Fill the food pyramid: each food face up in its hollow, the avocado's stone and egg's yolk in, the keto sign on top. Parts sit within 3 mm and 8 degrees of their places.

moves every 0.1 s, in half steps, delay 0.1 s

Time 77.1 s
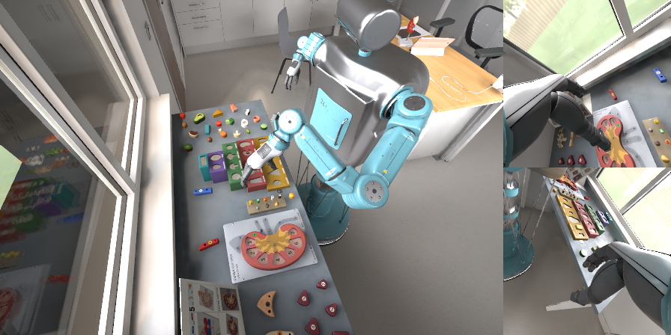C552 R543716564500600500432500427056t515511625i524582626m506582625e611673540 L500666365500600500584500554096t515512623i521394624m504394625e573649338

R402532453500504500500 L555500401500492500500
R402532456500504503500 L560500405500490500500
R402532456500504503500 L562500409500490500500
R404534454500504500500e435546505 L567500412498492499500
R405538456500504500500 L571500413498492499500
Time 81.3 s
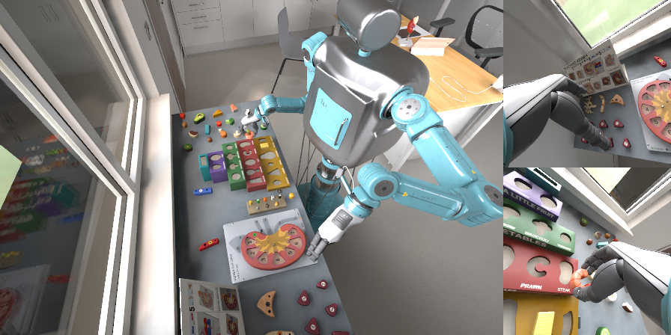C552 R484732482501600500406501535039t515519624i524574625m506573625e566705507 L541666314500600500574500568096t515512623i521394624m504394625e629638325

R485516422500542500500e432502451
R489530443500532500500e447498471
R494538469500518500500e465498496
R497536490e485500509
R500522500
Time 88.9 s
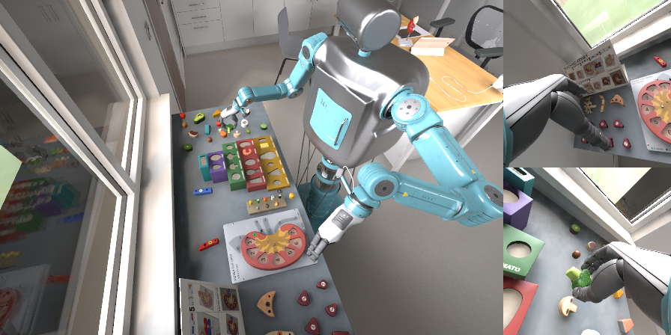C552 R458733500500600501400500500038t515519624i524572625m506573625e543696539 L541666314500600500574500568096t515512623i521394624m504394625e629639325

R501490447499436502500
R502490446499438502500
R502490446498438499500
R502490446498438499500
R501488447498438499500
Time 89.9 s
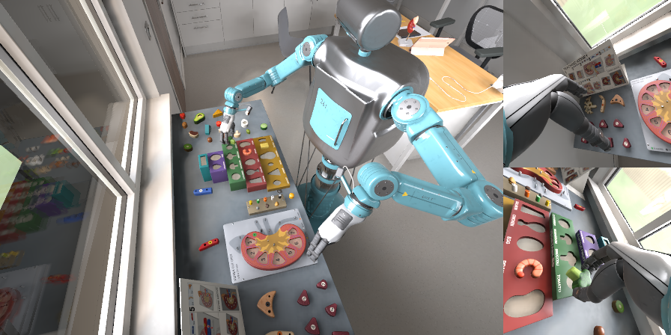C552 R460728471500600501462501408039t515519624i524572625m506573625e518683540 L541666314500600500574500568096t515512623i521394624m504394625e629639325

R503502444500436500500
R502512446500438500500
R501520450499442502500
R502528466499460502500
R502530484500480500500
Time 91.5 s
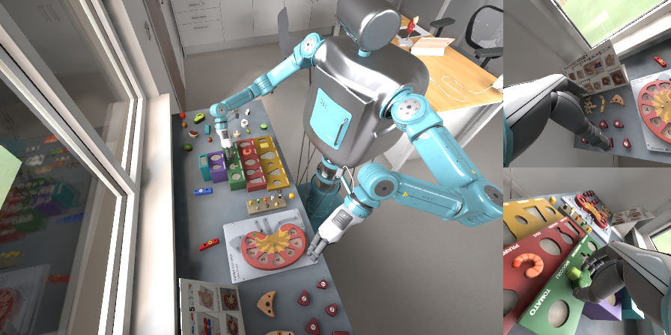C552 R460737456500600500519500402039t515519624i524572625m506573625e508682522 L541666314500600500574500568096t515512623i521394624m504394625e629639325

R500508500
R500508500
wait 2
R500504500t500508499i499496499m500496499
Rt500503500i500499500m500499500
Rt500499500i500501500m500501500
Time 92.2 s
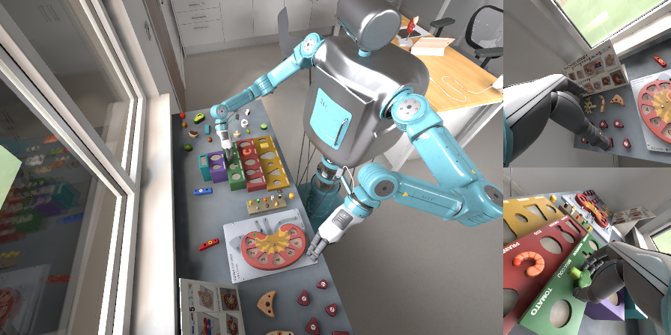C552 R460738456500600500519500402039t515519624i524572625m506573625e508683522 L541666314500600500574500568096t515512623i521394624m504394625e629639325

R500502500t500499500i500502500m500502500
Rt500498500i500502500m500502500
R500498500t500498500i500503500m500503500
R500484500t500494500i500507500m500507500
R500468503
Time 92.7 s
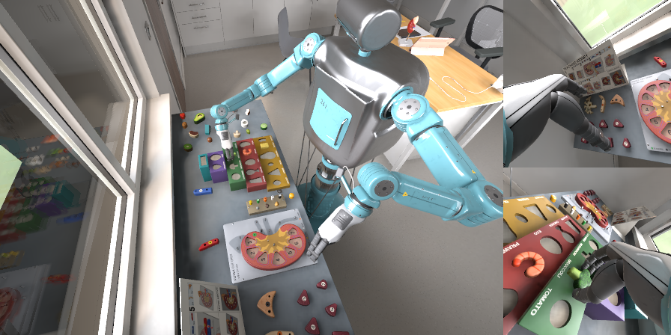C552 R460738456500600500519500402044t515516624i524575625m506576625e508683522 L541666314500600500574500568096t515512623i521394624m504394625e629639325

R503456515500508500500t500497500m500504500
R506454531500520500500
R513466558500534500500
R517484585500548500500t500501500
R522500599500556500500e575494602
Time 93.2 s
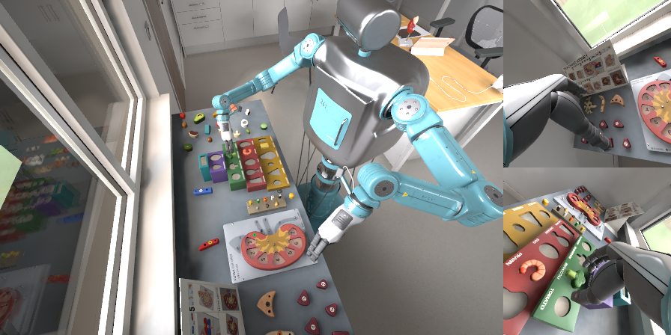C552 R462728466500600500500500400053t515512624i524581625m506581625e514681539 L541666314500600500574500567096t515512623i521394624m504394625e629639325

R523510603500558500500
R522514601500560500500
R522518601500560500500
R523520603500558500500e588484559
R523520603500558500500e592494542
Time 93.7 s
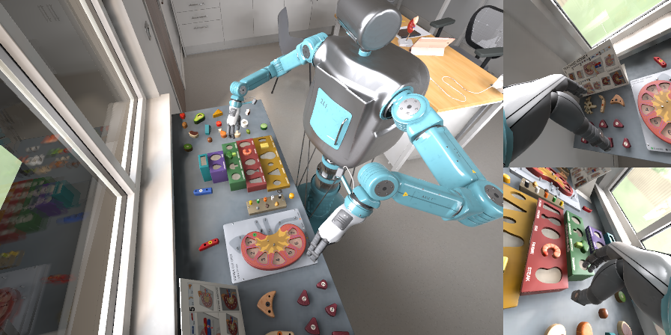C552 R468730493500600500448500415053t515513624i524581625m506581625e537676560 L541666314500600500574500567096t515512623i521394624m504394625e629638325

R523520603500560500500e594502526
R522522601501560498500e594510510
R522528601501558498500e591518495
R523536600501556498500
R521546586501550498500
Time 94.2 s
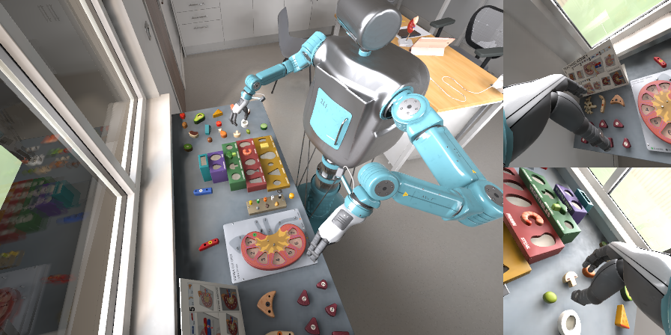C552 R474736520500600499411499454053t515513624i524581625m506581625e561679563 L541666314500600500574500568096t515512623i521394624m504394625e629638325

R516554566501540498500
R509552540501524498500
R504540518502510501500
R502522504502504501500
hold
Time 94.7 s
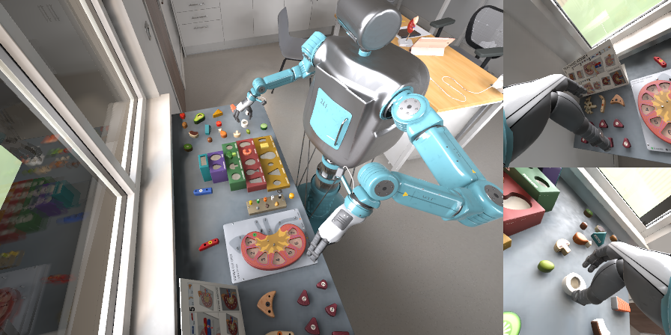C552 R476748533499600500402499478053t515513624i524581625m506581625e568684557 L541666314500600500574500568096t515512623i521394624m504394625e629638325

hold
R500500500
hold
hold
R502512501500498500500t500505500i500495500m500495500
R502524501500496500500
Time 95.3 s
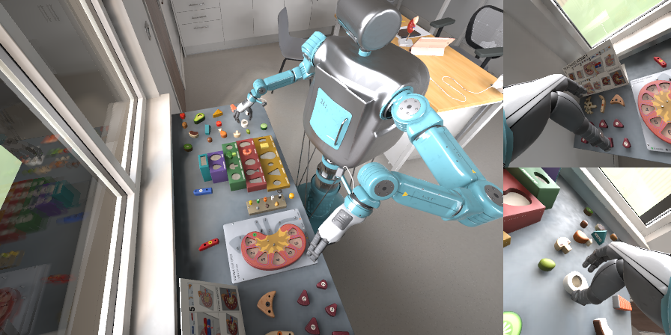C552 R477749533500600500403500478051t515514624i524580625m506580625e568684557 L541666314500600500574500568096t515512623i521394624m504394625e629638325

R500526500t500505500i500495500m500495500
R500522500t500504500i500495500m500495500
R500514500t500504500i500495500m500495500
Rt500504500i500495500m500495500
Rt500499500i500499500m500495500
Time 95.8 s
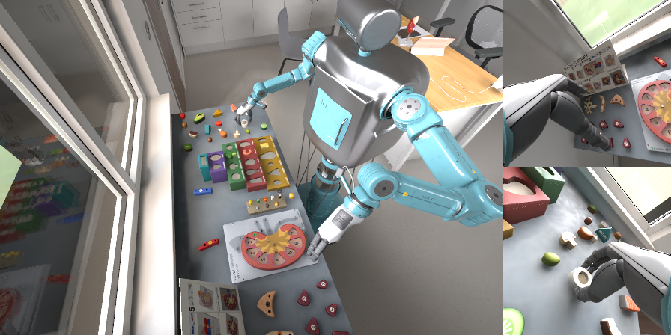C552 R477753533499600500403499477038t515519625i524572626m506572626e567685556 L541666314500600500574500568096t515512623i521394624m504394625e629638325

Rt501503499i499499499m500499499
Rt501508499i499497500m500498499
R500498500t501513498i499495499m500498499
R500486500t500511498m500496499
R501470496500496497500t500511498i500493499m500495499
R503454474498486499500m500494499
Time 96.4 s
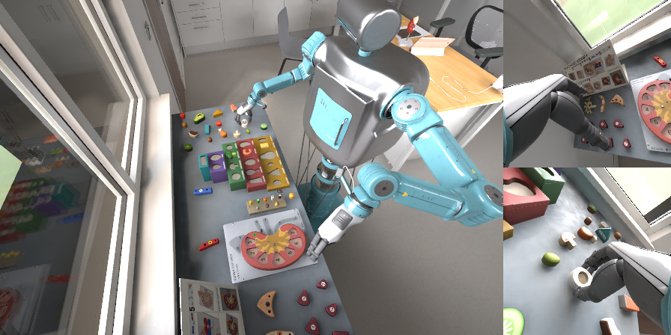C552 R477752533500600500403500476037t515520624i524572625m506572625e567684557 L541666314500600500574500568096t515512623i521394624m504394625e629638325

R506446451500474500500
R508450425500460500500
R510462406500450500500
R512474397500444500500
R512480395498444499500
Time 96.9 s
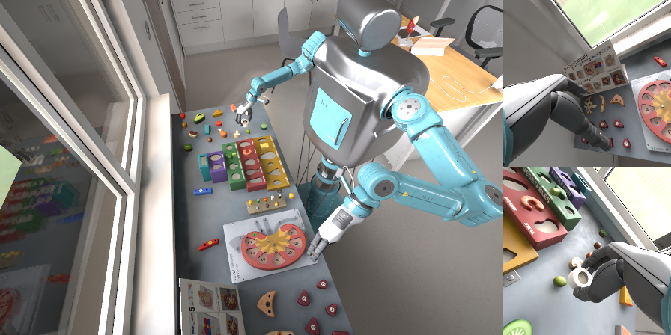C552 R479740515500600501416500446036t515520624i524572626m506572626e558677564 L541666314500600500574500568096t515512623i521394624m504394625e629638325

R512484395498444499500e427494499
R512486395498442499500e424502486
R512486395498442499500
R512486395497442500500
R512486395497442500500
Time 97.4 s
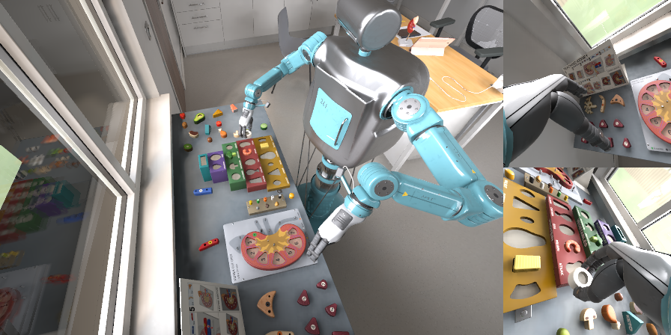C552 R482736487500600501455501411036t515520624i524572626m506572626e538678559 L541666314500600500574500568096t515512623i521394624m504394625e629638325

R512488392498444499500
R512492392500444500500
R512498395500444500500
R510510406498450499500
R508524425498460499500
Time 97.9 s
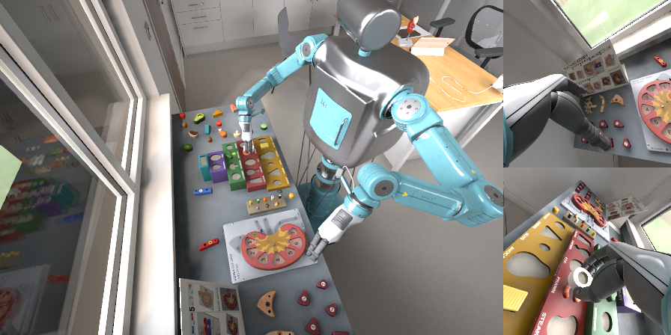C552 R486734459500600501506501400036t515520624i524572626m506572626e521685538 L541666314500600500574500568096t515512623i521394624m504394625e629638325

R506532454497476500500
R503532480499490502500
R501520496
R500506500500500500500
hold
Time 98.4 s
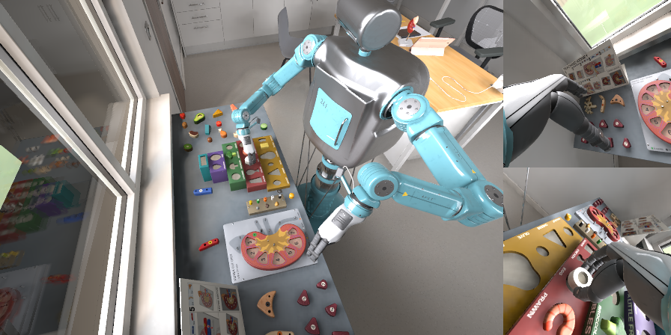C552 R487741450500600500522500402036t515520624i524572626m506572626e519688531 L541666314500600500574500568096t515512623i521394624m504394625e629638325

hold
hold
R499502502500498500500t502511498
R496504502
R497506500500498500500
R498508499
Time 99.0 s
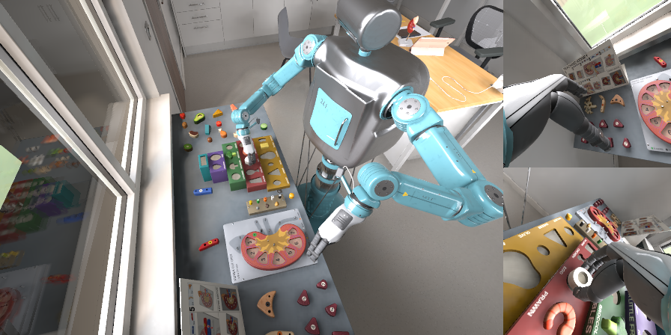C552 R486741451500600500523500403036t515520624i524572626m506572626e519688531 L541666314500600500574500568096t515512623i521394624m504394625e629638325

R500508500
R500508500
R500508500
R500508500
hold
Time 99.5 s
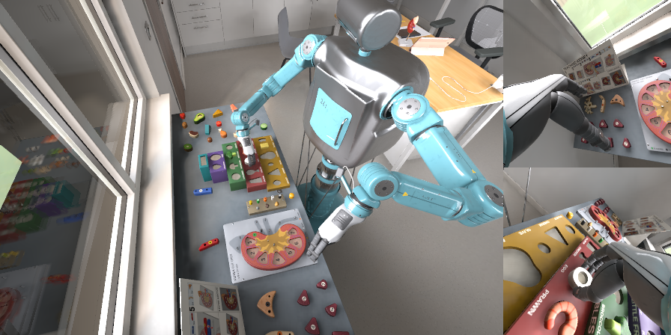C552 R486744450500600500523500403036t516520624i524572626m506571626e519688530 L541666314500600500574500568096t515512623i521394624m504394625e629638325

R500502500
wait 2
Rt500505499i499497499m500497499
R500504500t500501500i500500501m500499500
R500502500t500499500i500501500m500501500
Rt500499500i500502500m500502500
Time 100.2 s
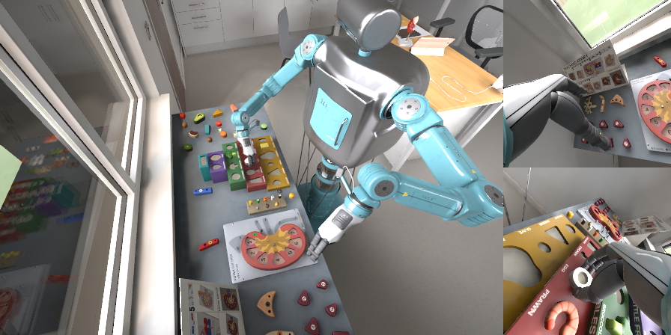C552 R486744450500600500523500403038t515518624i524571626m506571625e519689530 L541666314500600500574500568096t515512623i521394624m504394625e629638325

R500500500t500499500i500503500m500503500
R500496500t500498500i500504500m500504500
R500482500t500495500i500508500m500508500
R498466503t500496500i500506500m500506500
R490454515499506502500t500498500i500503500e500490520
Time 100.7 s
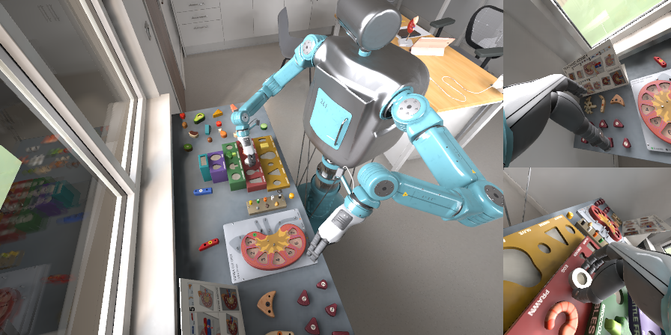C552 R486741451500600500523500403048t515515624i524578626m506578625e518688531 L541666314500600500574500568096t515512623i521394624m504394625e629638325

R481450534500516500500
R466462560500528500500
R454480581500536500500
R447496593500540500500m500499500
R443504595500542500500
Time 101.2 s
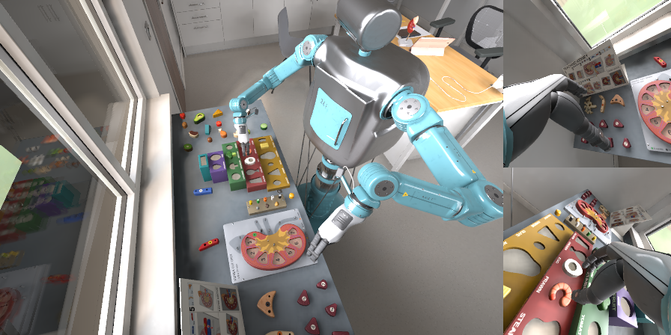C552 R478732465500600500501500400051t515514624i524579626m506580625e522682545 L541666314500600500574500567096t515512623i521394624m504394625e629638325

R444508593500544500500
R446510595500544500500
R446510595500542500500
R443510595500542500500
R443512595502542501500e518492519
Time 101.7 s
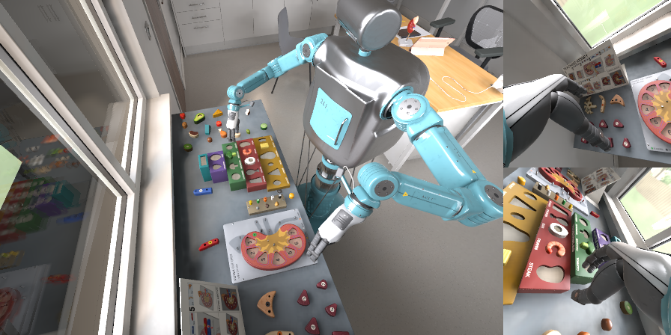C552 R463734491500600499461499408050t515514624i524579626m506579625e527676556 L541666314500600500574500568096t515512623i521394624m504394625e629638325

R446512595503544500500
R447510593501544498500
R444510593502542501500
R446516595502542501500
R445520592502542501500
